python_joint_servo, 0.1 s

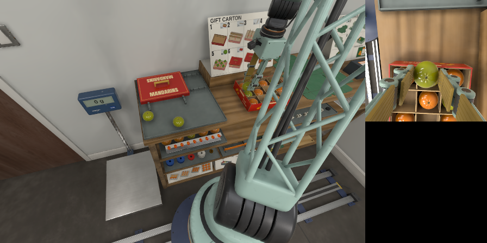R joints 50 24 120 2 36 -117, 427 -467 126, 1 2 -100, 90 -43 0, 51. Torso joints 78. Camera 44 171 640, 53 -32 -79, -52 -86 0
arm.servo_j([0.879, 0.420, 2.101, 0.039, 0.631, -2.041])
arm.gripper.move(0.051)
torso.move(0.078)

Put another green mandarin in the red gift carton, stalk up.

arm.servo_j([0.939, 0.453, 2.037, 0.003, 0.651, -2.071])
arm.gripper.move(0.047)
